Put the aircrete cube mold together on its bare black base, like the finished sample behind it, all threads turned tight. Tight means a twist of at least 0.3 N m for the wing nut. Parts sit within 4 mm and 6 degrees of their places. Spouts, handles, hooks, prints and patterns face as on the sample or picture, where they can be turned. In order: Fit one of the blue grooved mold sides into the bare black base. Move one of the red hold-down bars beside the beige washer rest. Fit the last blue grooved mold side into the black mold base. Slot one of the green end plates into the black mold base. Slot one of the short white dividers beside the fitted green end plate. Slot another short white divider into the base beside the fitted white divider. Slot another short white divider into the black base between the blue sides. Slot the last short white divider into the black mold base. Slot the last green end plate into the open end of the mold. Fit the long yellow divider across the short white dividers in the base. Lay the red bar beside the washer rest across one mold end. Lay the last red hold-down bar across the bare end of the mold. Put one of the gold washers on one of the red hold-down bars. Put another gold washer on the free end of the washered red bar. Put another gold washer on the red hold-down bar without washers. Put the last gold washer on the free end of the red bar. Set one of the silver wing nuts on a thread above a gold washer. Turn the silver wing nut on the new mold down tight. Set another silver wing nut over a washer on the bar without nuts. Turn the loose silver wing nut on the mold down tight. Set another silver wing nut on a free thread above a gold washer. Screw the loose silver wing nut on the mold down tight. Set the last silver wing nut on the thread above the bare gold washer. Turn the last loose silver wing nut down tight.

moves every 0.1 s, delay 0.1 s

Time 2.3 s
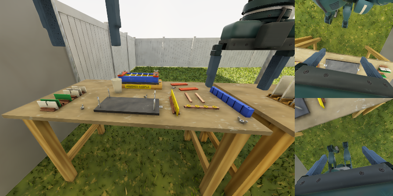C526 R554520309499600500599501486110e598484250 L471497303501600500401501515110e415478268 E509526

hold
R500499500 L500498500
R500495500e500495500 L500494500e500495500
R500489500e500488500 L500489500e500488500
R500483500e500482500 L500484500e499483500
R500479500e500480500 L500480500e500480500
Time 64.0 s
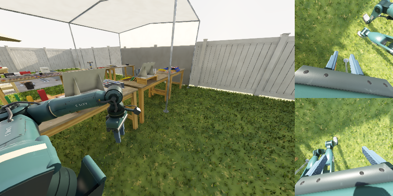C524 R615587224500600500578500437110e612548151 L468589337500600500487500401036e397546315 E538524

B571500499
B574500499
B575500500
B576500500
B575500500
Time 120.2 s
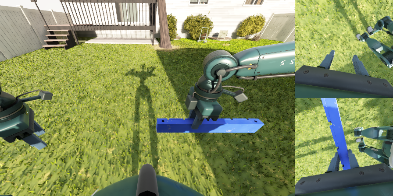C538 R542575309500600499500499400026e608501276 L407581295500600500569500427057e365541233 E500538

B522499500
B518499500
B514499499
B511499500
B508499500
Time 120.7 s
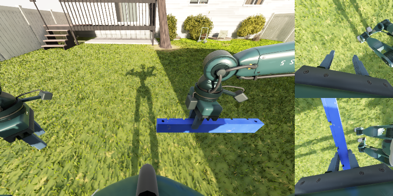C538 R542575309500600499500499400026e608501277 L407581295500600500569500427057e365541234 E500538

hold
B502500499
B504500497
B508500494
B512500491
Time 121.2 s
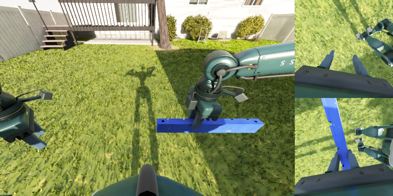C537 R542575309500600500500500400026e608502278 L407581296500600501569500427057e365541234 E500538

B517501489
B521500486
B524500483
B528500480
B532500478
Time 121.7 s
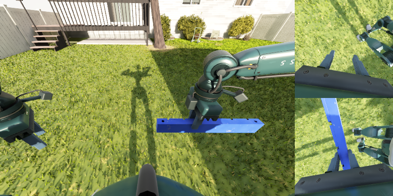C538 R542575309500600499500499400026e608501277 L407581296500600501569500427057e365541232 E500538

B535500475
B539500473
B542500470
B546499468
B549499465
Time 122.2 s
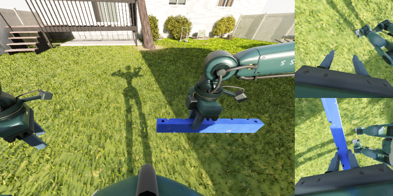C538 R542575309500600499500499400026e607501277 L407581296500600500569500427057e365541231 E500538

B552499463
B555499461
B557499460
B560499458
B563498456
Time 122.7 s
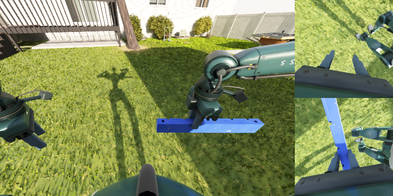C538 R542575309500600499500499400026e607501277 L407581296500600500569500427057e365541229 E500538

B565498454
B567498453
B569498452
B571498450
B572498449
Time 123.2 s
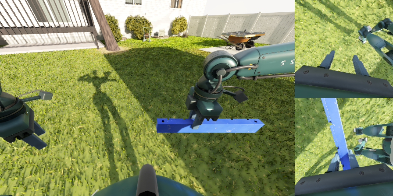C538 R542575309500600499500499400026e607501276 L407581296500600500569500427057e365541228 E500538

B573498448
B574498447
B575498447
B576497446
B577497446
